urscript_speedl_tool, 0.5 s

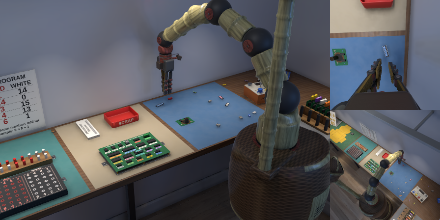R -8 899 1827, -1 100 -1, -53 1 85, 22. Base. Camera 990, -1 49 87, 100 1 0

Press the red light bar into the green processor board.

speedl(in_tool([-0.082, 0.056, 0.073, 0.00, 0.00, 0.00]), a=5)
rq_move(213)
set_base([0.000, 0.000, 0.000])
